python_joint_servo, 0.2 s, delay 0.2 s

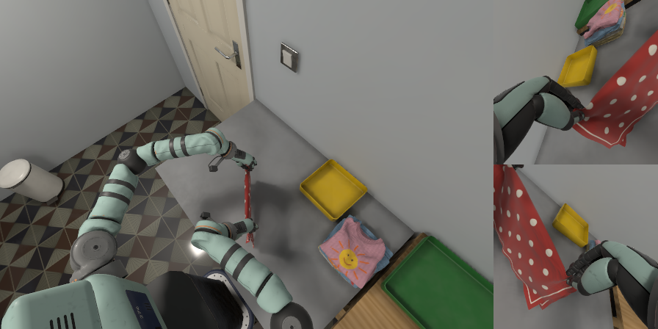R joints 96 18 -77 103 102 -132 165, 439 68 174, 4 -1 -100, 96 -27 4, 0, tips 11 37 102, 19 43 104, 4 46 104. L joints 63 66 -46 90 106 -68 10, 584 252 177, 2 -1 -100, -74 67 -3, 0, tips 11 -38 102, 17 -46 105, 3 -45 104. Torso joints 243. Base. Camera 394 -127 983, 22 43 -88, 78 -61 -11
right.servo_j([1.679, 0.322, -1.348, 1.796, 1.775, -2.312, 2.874])
right.gripper.move(0.000)
right.move_thumb(0.011, 0.037, 0.102)
right.move_index(0.019, 0.043, 0.104)
right.move_middle(0.004, 0.046, 0.104)
left.servo_j([1.094, 1.152, -0.806, 1.572, 1.847, -1.186, 0.166])
left.gripper.move(0.000)
left.move_thumb(0.011, -0.038, 0.102)
left.move_index(0.017, -0.046, 0.105)
left.move_middle(0.003, -0.045, 0.104)
torso.move(0.243)
base.move(0.000, 0.000, 0.000)

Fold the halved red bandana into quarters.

right.servo_j([1.739, 0.291, -1.336, 1.825, 1.835, -2.319, 2.887])
right.move_thumb(0.015, 0.058, 0.091)
right.move_index(0.016, 0.029, 0.097)
right.move_middle(0.004, 0.039, 0.101)
left.servo_j([1.056, 1.249, -0.767, 1.656, 1.911, -1.186, 0.155])
left.move_thumb(0.015, -0.057, 0.092)
left.move_index(0.017, -0.029, 0.097)
left.move_middle(0.004, -0.039, 0.101)
